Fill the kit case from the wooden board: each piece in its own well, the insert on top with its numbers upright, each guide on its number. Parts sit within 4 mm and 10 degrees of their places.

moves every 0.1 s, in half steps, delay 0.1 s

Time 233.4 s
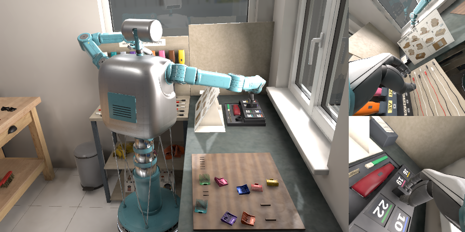C526 R618700692501600501509499600007t515536624i522558625m504558626e573633617 L447633725500600500401500486030t515476625i521431625m504431625e351589722

R500508500
R500506500
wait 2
R498500501t501513496i499492497m500495497
Rt500504499i500497499m500498499
Rt500499500i500501500m500501500
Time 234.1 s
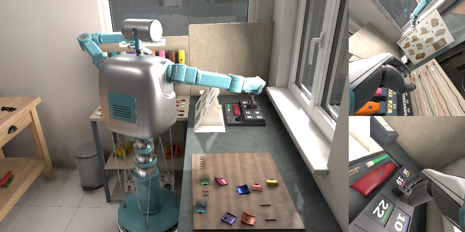C526 R618702693501600501509499600007t515536624i521558625m504558625e573634617 L447633725500600500401500486030t515476625i521431625m504431625e351589722

Rt500499500i500501500m500501500
Rt500498500i500502500m500502500
Ri500502500m500502500
hold
Rm500502500
Rm500501500
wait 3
R500478500
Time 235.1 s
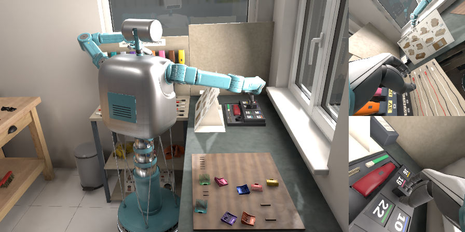C526 R618702692501600501509499600014t515533625i522561625m504562626e573634617 L447633725500600500401500486030t515476625i521431625m504431625e351589722

R497456497500496500500
R480442490500476500500
R462446484500454500500
R458464479500448500500e503486484
R462488477499456503500e502490493
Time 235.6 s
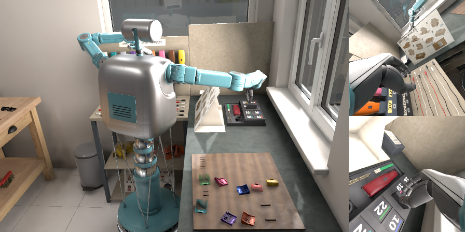C526 R612690690502600501483499598014t515533625i522561625m504562626e574629612 L447632725500600500401500486030t515476625i521431625m504431625e351588722

R478498485499474503500
hold
R500500500
hold
hold
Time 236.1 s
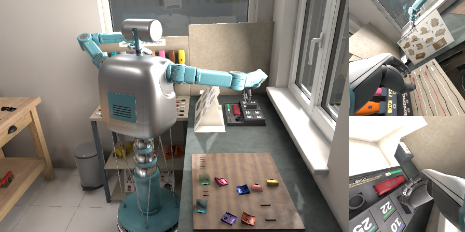C526 R609690688501600501472499596014t515533625i522561625m504562626e574628612 L447633725500600500401500486030t515476625i521431625m504431625e351588722

Rt500498500i499503501m500499499
Rt500489502i499513503m500493494
Rt500474502i497529502m501482476
Rt500465500i496535499m502483461
Rt500466496i495530495m502490462
Rt500478496m501500475
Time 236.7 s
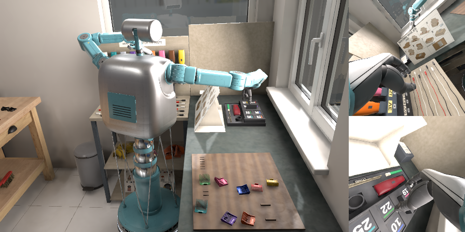C526 R609690688500600501472499596050t515503627i518594627m505543593e574628612 L447633725500600500401500486030t515476625i521431625m504431625e351588722

Rm500501488
hold
Rm500500498
hold
Rt500505501i499496500
Rt500511501i499490500
Rt500513501i500491500
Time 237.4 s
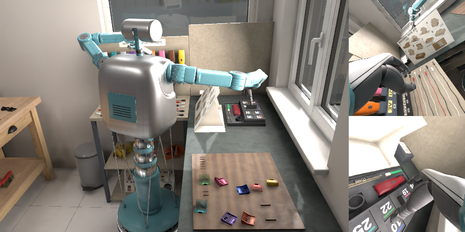C526 R609690688500600501472499596065t515490624i515597626m506544575e574628612 L447633725500600500401500486030t515476625i521431625m504431625e351588722

Rt500513501
Rt500513500i500493499
Rt500503500i500500499
Rt500507500i500493500m500500498
Rt500502500i500498500m500500499
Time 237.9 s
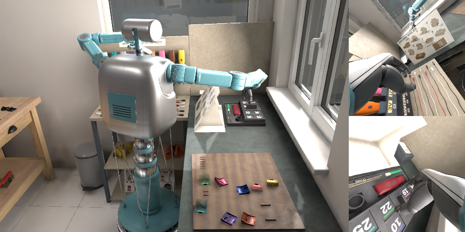C526 R609690688501600501472499596043t515507625i515586625m506544575e574628612 L447633725500600500401500486030t515476625i521431625m504431625e351588722

Rt500503500i500496500
Rt501509499i501490499m500500498
Rt500499500i500499500m500500501
Rt500499500
hold
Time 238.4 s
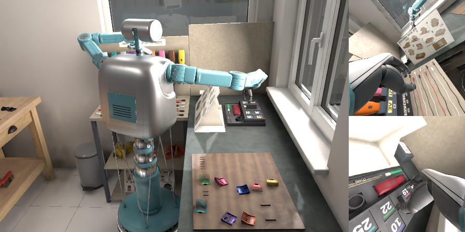C526 R609690688501600501472499596034t515512624i515580625m506544573e574628612 L447633725500600500401500486030t515476625i521431625m504431625e351588722

hold
hold
B499500499
B494498491
B484496475
B473493458
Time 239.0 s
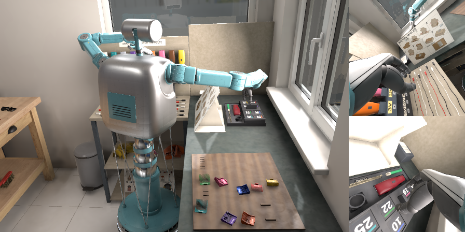C526 R610690683501600501473499596038t515510624i515583625m506544574e573628605 L448633723500600500401500488030t515476625i521431625m504431625e353588722

B464491445
B458490437
B456491434
B458491436
B464492443
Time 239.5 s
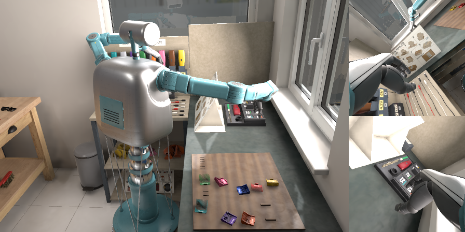C526 R612690623501600501495499600038t515510624i515583625m506544574e558628553 L463632698500600500401500510030t515475625i521431625m504431625e371588718

B472493456
B482496471
B492498487
B495496489
B489491478
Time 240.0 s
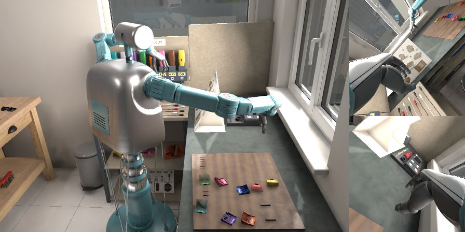C526 R608690591501600501508499600038t515510624i515583625m506544574e548628531 L469632683500600500403500523030t515476625i521431625m504431625e379588715

B480485460
B472480446
B467477436
B465476433
B466477435
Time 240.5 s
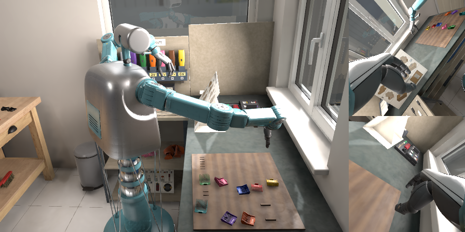C526 R601690542501600501526499597038t515510624i515583625m506544574e528628491 L481633658500600500408500540030t515475625i521431625m504431625e400588704

B470479442
B477483453
B485489468
B493495485
hold
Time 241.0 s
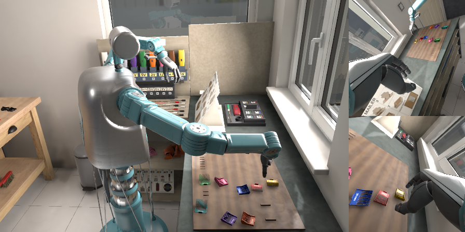C526 R585690496501600501542499591038t515510624i515583625m506544574e508628463 L488632632500600500417500555030t515475625i521431625m504431625e414588694

hold
hold
hold
hold
hold
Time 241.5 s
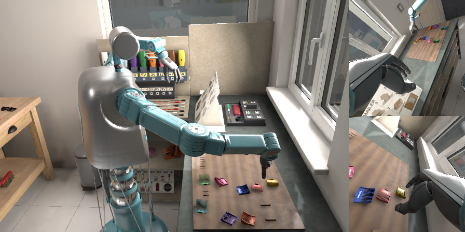C526 R585690497501600500542499591038t515510624i515583625m506544574e509628464 L488632632500600500417500555030t515476625i521431625m504431625e414588694

hold
R481500507500482500500
R460500514500462500500
R436506517501444502500
R422518513501436502500
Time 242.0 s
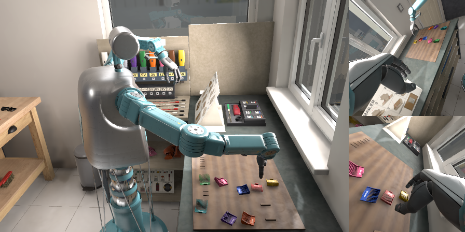C526 R577690499501600501520499598038t515510624i515583625m506544574e508629463 L488633632500600500417500555030t515476625i521431625m504431625e414588694

R434550507501450502500
R460576502501470502500
R481578500
R494558500500496500500
R497530499
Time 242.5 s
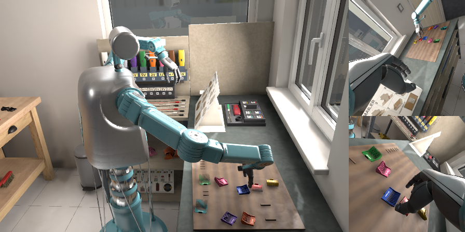C526 R568706500500600501494499600038t515510624i515583625m506544574e507635464 L488633632500600500417500555030t515476625i521431625m504431625e414588694

R500510500
hold
hold
hold
R500514500
R500528500
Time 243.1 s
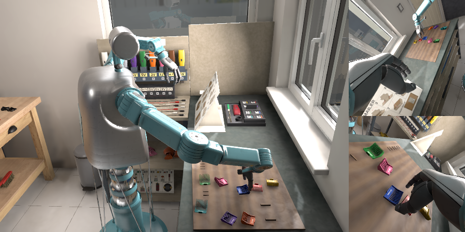C526 R568707500500600501494499600038t515510624i515583625m506544574e507636465 L488632632500600500417500555030t515476625i521431625m504431625e414588694

R501534502
R501528502e507508513
R500518500
hold
hold
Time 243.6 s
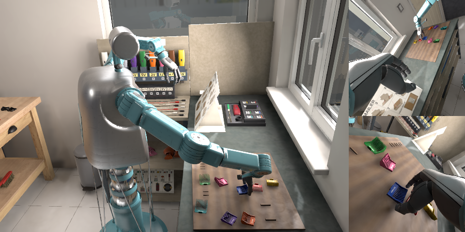C526 R568714500500600501494499600038t515510624i515583625m506544574e509639468 L488633632500600500417500555030t515476625i521431625m504431625e414588694

Rt500503500i500497500
Rt500505500i500495500
Ri500495500
Rt500504500i500495500
Rt500504500i500495500
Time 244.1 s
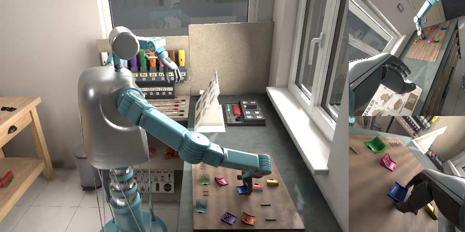C526 R568714500500600501494499600030t515515624i515577625m506544574e509639468 L488633632500600500417500555030t515476625i521431625m504431625e414588694

Rt500504500i500495500
Rt500500499i500499500
Rt500504499i500495499m500500499
Rt500507499i501492499m500500497
hold
Rt501509499i501492499m500500497
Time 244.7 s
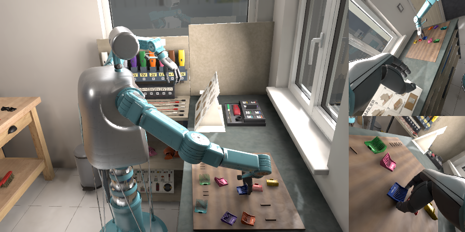C526 R568714500500600501494499600028t515516624i515574625m506544573e509639468 L488633632500600500417500555030t515476625i521431625m504431625e414588694

Rm500500497
Rm500500497
Rm500500497
hold
Rm500500497
hold
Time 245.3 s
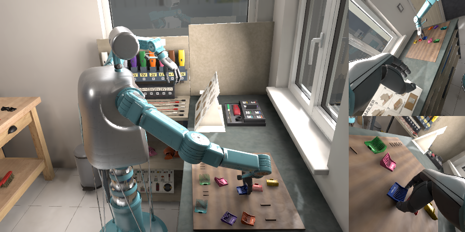C526 R568714500500600501494499600027t515517624i515574625m506544567e509639468 L488633632500600500417500555030t515476625i521431625m504431625e414588694

Rm500500497
R500488500
R502470499
R504444499500502500500m500501498
R505420496500504500500
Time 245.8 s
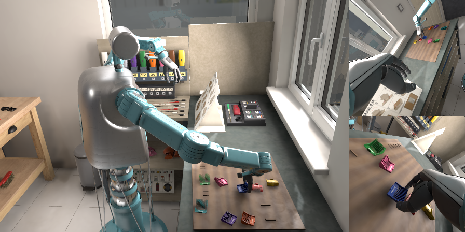C526 R568710500500600501494499600027t515517624i515574625m506544564e508637467 L488633632500600500417500555030t515476625i521431625m504431625e414588694

R514408491500510500500
R529406485500518500500
R546426475501532502500
R564458460501548502500
R565486455500552500500
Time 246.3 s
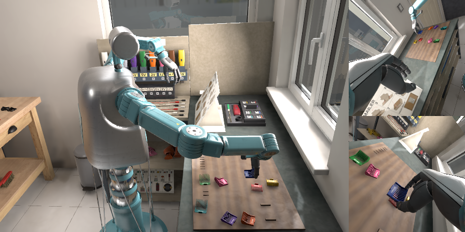C526 R577688495500600501518499598028t515517624i515574625m506545563e508629463 L488633632500600500417500555030t515476625i521431625m504431625e414588694

R552496460499546498500e506492504
R531500474499532498500
R512500487
hold
hold
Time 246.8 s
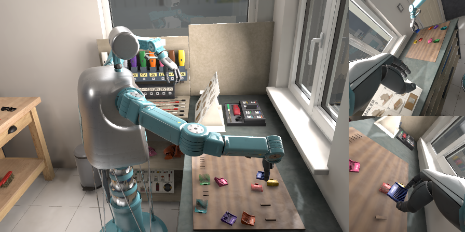C526 R585688489500600501540499591028t515517624i515574625m506545563e508628463 L488633632500600500417500555030t515476625i521431625m504431625e414588694

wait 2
B501501501
B506505510
B515514525
B526524542
B534533555
